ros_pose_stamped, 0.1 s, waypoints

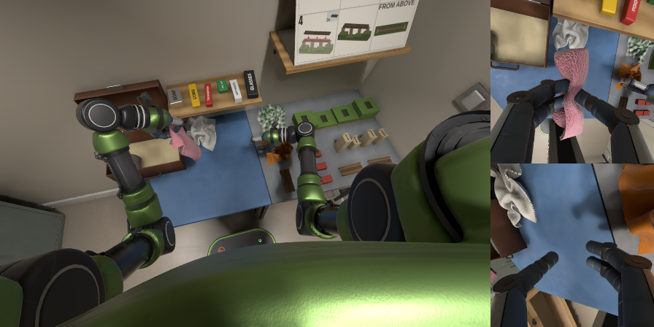R 519 -174 117, 19 54 -82, -27 -77 -57, 36, tips 0 -27 146, 12 26 147, -12 26 147. L 512 128 373, 29 -18 -94, 3 -98 19, 2, tips 0 9 142, 12 -10 145, -12 -10 144. Base. Camera 92 -15 939, 40 -10 -91, -24 -97 0
right_pose: {position: {x: 0.5190, y: -0.1735, z: 0.1168}, orientation: {x: -0.941, y: 0.162, z: -0.052, w: 0.294}}
right_gripper: {position: 0.0360}
right_thumb: {thumb_x: 0.0000, thumb_y: -0.0271, thumb_z: 0.1458}
right_index: {index_x: 0.0115, index_y: 0.0261, index_z: 0.1469}
right_middle: {middle_x: -0.0115, middle_y: 0.0259, middle_z: 0.1469}
left_pose: {position: {x: 0.5116, y: 0.1284, z: 0.3729}, orientation: {x: 0.985, y: 0.027, z: 0.143, w: 0.093}}
left_gripper: {position: 0.0022}
left_thumb: {thumb_x: 0.0000, thumb_y: 0.0090, thumb_z: 0.1419}
left_index: {index_x: 0.0115, index_y: -0.0101, index_z: 0.1446}
left_middle: {middle_x: -0.0115, middle_y: -0.0104, middle_z: 0.1444}
base: {forward: 0.0000, left: 0.0000, turn_left: 0.000}

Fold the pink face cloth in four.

right_pose: {position: {x: 0.5162, y: -0.1812, z: 0.1174}, orientation: {x: -0.941, y: 0.162, z: -0.052, w: 0.293}}
right_gripper: {position: 0.0357}
right_thumb: {thumb_x: 0.0000, thumb_y: -0.0272, thumb_z: 0.1458}
right_index: {index_x: 0.0115, index_y: 0.0263, index_z: 0.1469}
right_middle: {middle_x: -0.0115, middle_y: 0.0264, middle_z: 0.1469}
left_pose: {position: {x: 0.4945, y: 0.0940, z: 0.3677}, orientation: {x: 0.985, y: 0.027, z: 0.142, w: 0.095}}
left_gripper: {position: 0.0000}
left_thumb: {thumb_x: 0.0000, thumb_y: -0.0102, thumb_z: 0.1311}
left_index: {index_x: 0.0115, index_y: 0.0050, index_z: 0.1373}
left_middle: {middle_x: -0.0115, middle_y: 0.0060, middle_z: 0.1366}
base: {forward: 0.0000, left: 0.0002, turn_left: 0.000}
